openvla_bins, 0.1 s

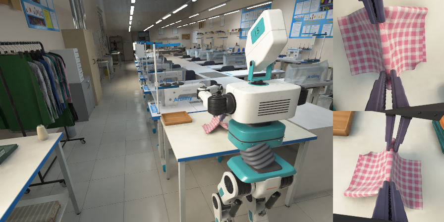R 442 71 1470, -1 56 83, 100 -7 7, 2. L 430 41 1592, 4 90 43, -99 8 -7, 11. Base. Camera 743, -5 -93 -37

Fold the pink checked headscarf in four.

127 121 125 128 128 128 0 127 122 125 128 128 128 10 128 128 128
